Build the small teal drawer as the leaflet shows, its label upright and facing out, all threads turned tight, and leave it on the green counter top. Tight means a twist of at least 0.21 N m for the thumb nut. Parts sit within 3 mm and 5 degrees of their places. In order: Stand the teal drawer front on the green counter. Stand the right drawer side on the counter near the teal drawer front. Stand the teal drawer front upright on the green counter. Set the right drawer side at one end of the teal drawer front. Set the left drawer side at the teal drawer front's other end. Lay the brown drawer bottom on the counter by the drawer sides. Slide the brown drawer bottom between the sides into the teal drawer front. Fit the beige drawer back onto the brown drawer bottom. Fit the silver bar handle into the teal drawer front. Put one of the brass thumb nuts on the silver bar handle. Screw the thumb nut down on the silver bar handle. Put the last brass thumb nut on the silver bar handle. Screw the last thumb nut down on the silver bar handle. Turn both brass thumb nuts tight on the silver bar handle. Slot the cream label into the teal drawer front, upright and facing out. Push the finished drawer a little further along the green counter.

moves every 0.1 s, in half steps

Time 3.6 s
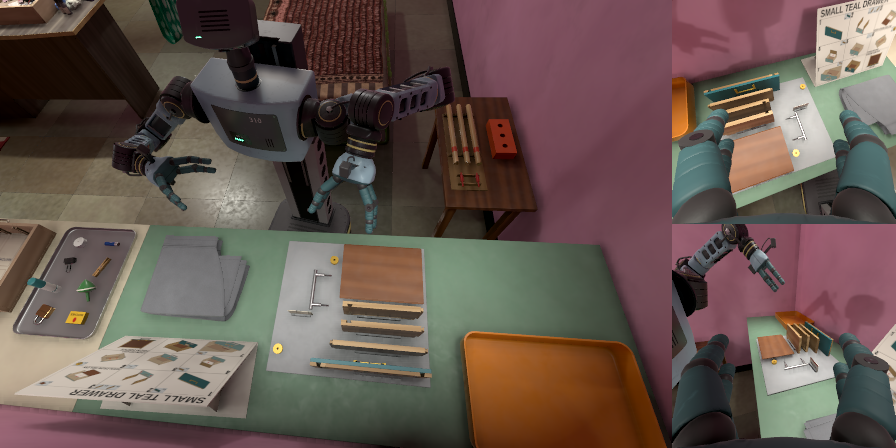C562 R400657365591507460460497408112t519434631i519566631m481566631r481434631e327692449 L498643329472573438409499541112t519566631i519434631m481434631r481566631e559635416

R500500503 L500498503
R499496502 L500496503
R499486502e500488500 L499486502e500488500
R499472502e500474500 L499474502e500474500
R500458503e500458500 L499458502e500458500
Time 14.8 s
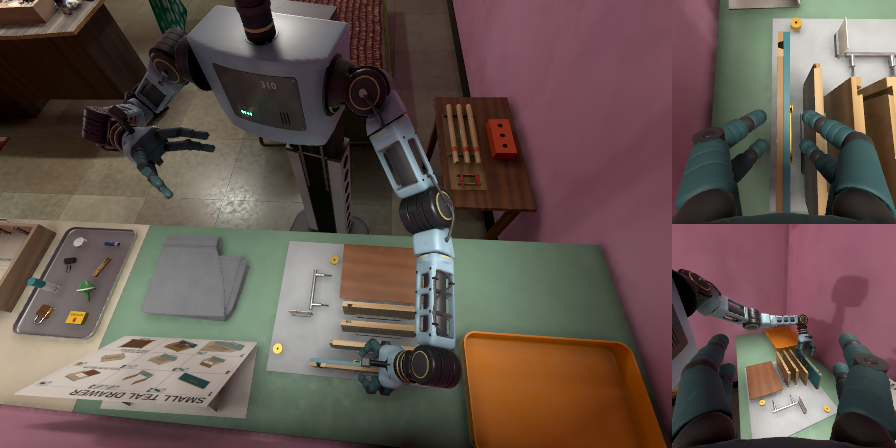C562 R420615346589507454455497411112t519434631i519566631m481566631r481434631e352650434 L510702258450587505511500599036t519526631i519474631m481474631r481526631e543644331

L500552500
L500560500
L500550503
L500530503
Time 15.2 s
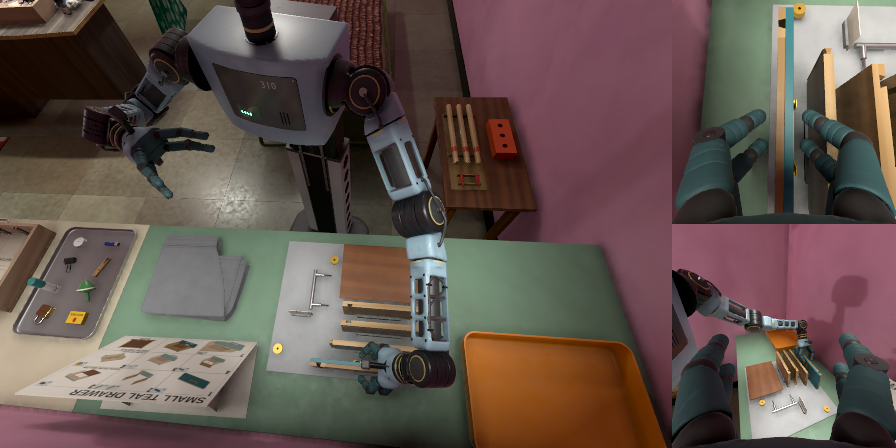C562 R420615346589507454454497411112t519434631i519566631m481566631r481434631e352650434 L510710258450586505510500600037t519526631i519473631m481473631r481526631e539645329

hold
hold
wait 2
Lt500495500i500506500m500506500r500494500
hold
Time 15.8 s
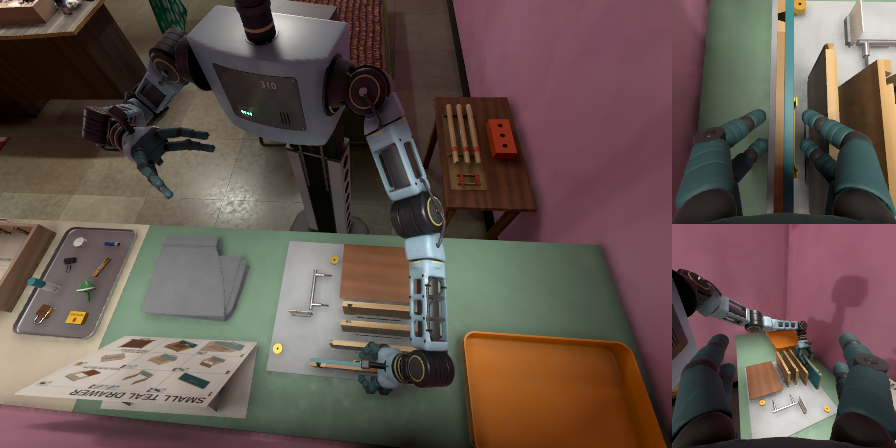C562 R420615346589507454455497411112t519434631i519566631m481566631r481434631e352650434 L510712258450587505510500600034t519525631i519475631m481475631r481525631e538645329

Lt500495500i500506500m500506500r500494500
Lt500495500i500506500m500506500r500494500
Lt500495500i500506500m500506500r500494500
Lt500495500i500506500m500506500r500494500
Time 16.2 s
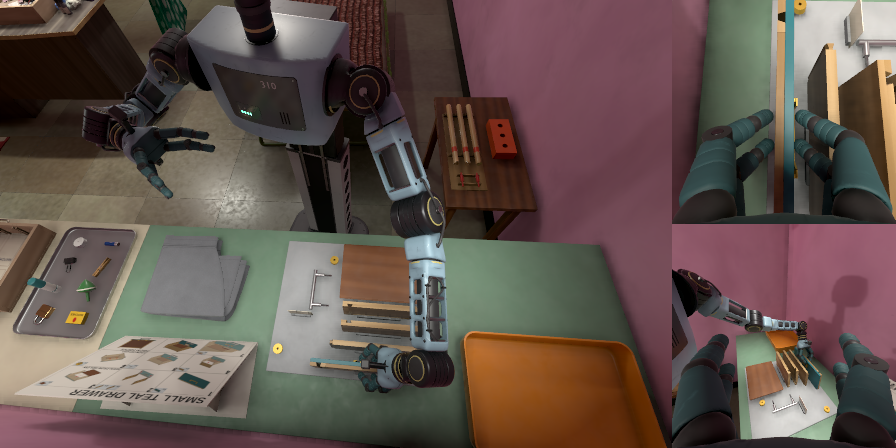C562 R420615346589507454455497411112t519434631i519566631m481566631r481434631e352650434 L510712258450587505510500600020t519518631i519482631m481482631r481518631e538645329

Lt500495500i500506500m500506500r500494500
Lt500495500i500506500m500506500r500499500
Lt500494497i500509496m500509496r500491496
Lt500485492i500524487m500524487r500475487
Lt500476487i500535477m500535477r500463477
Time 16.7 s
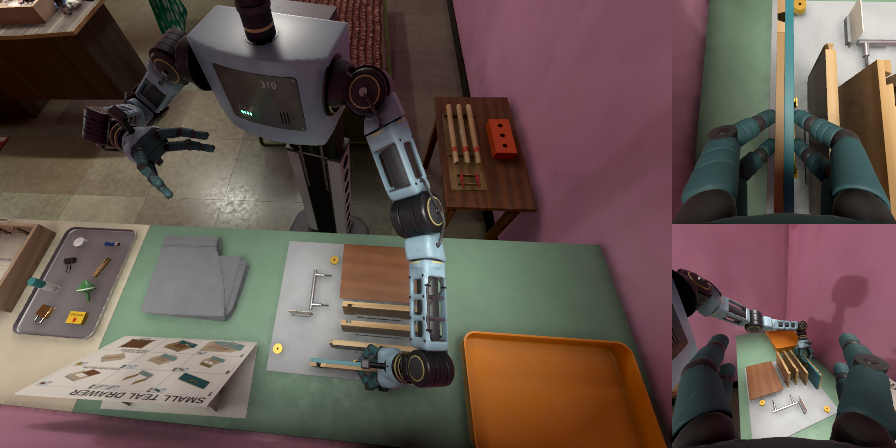C562 R420615346589507454455497411112t519434631i519566631m481566631r481434631e352650434 L510712258450587505510500600013t519515631i519486631m481486631r481515631e538645329

Lt500474486i500537475m500537475r500462475
L500494503t500475486
L500474503
L500448503
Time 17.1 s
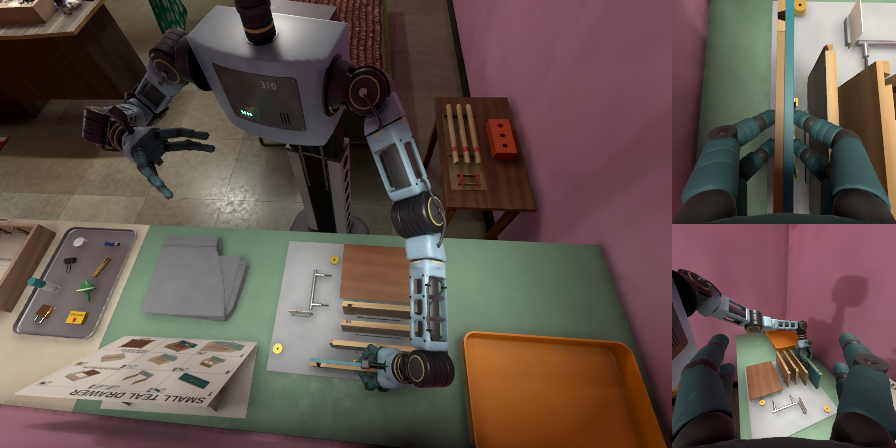C562 R420615346589507454455497411112t519434631i519566631m481566631r481434631e352650434 L510711257451587505510500600011t519514630i519487631m481487631r481514631e539645330

L500412503t500476487
L500384503
L500364503
L500360506
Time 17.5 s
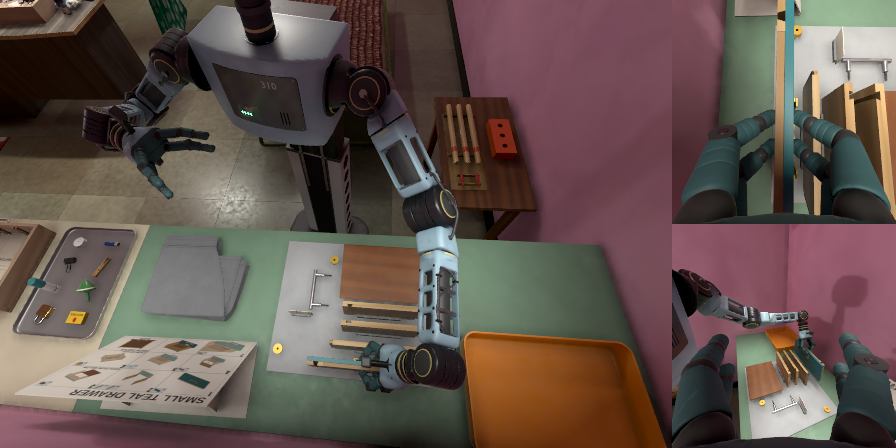C562 R420615346589507454455497411112t519434631i519566631m481566631r481434631e352650434 L510696257451587505510500600011t519514630i519487631m481487631r481514631e545643331

L499370504
L500392503
L500426503
hold
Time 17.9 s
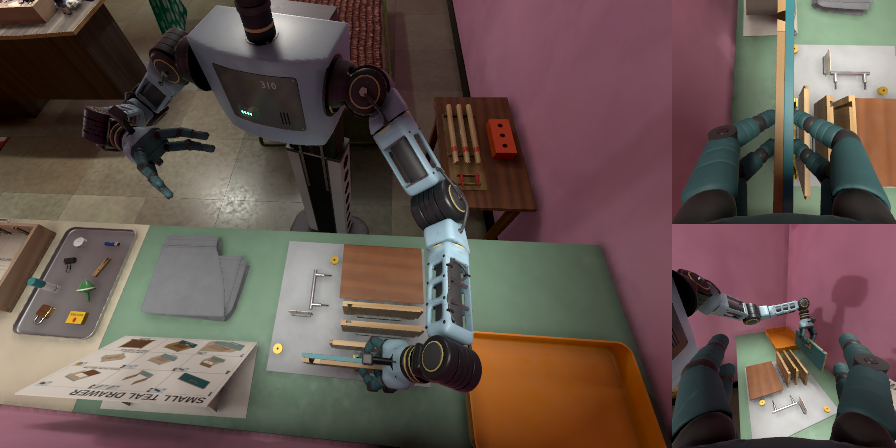C562 R420615346589507454455497411112t519434631i519566631m481566631r481434631e352650434 L510677258451587505510500600011t519514630i519487631m481487631r481514631e548639330

hold
hold
hold
L509498511500490500500
L521498518500478500500e535504530
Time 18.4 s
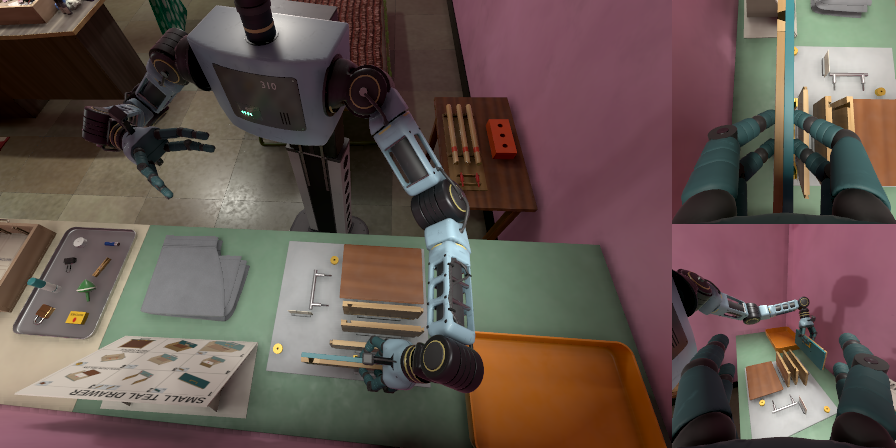C562 R420615346589507454455497411112t519434631i519566631m481566631r481434631e352650434 L510676258450587504509500600011t519514630i519487631m481487631r481514631e549638331

L539500528500460500500e562506554
L556500536499444502500
L568500544499432502500
L573498550500424500500
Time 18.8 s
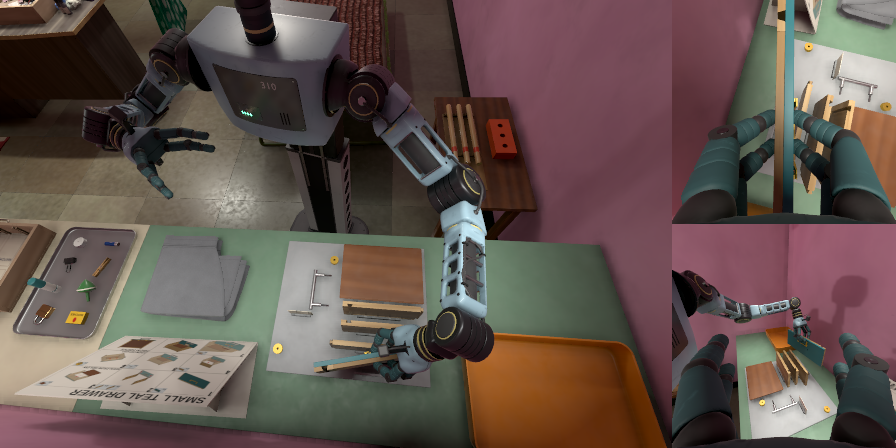C562 R420615346589507454455497411112t519434631i519566631m481566631r481434631e352650434 L518677262451587490481500598011t519514630i519487631m481487631r481514631e561639342

L573498553500420500500
L573500553502418501500e554500610
L574502555502418501500e531522607
L578502553501416498500
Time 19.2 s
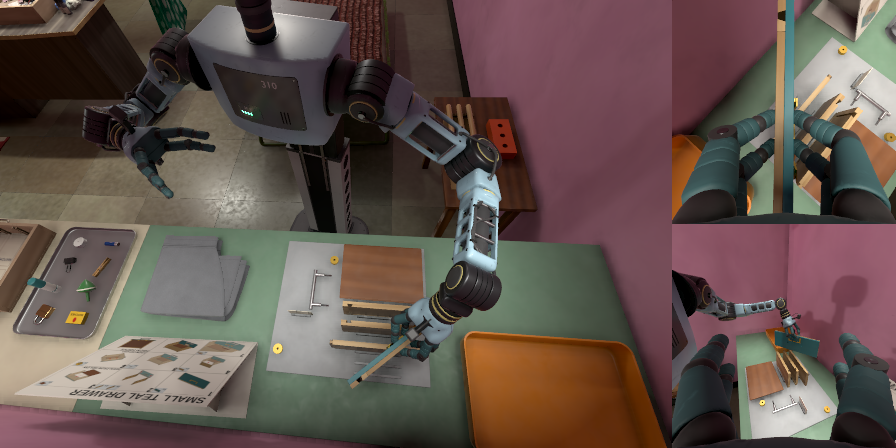C562 R420615346589507455455497411112t519434631i519566631m481566631r481434631e352650434 L531677270460586469439500579011t519514630i519487631m481487631r481514631e571639361

L580502554501416498500
L581502552501414498500
L581502552501414498500
L580502551501414498500
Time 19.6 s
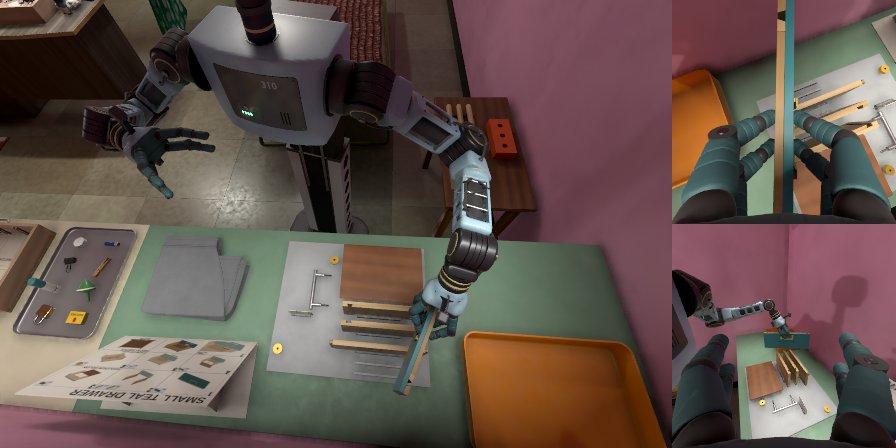C562 R420615346589507455455497411112t519434631i519566631m481566631r481434631e352650434 L544677278479586454409500542011t519514630i519487631m481487631r481514631e571645376

L577504551501414498500
L577504551500414500500
L577506551500414500500e476524548
L578504550502416501500e478520536
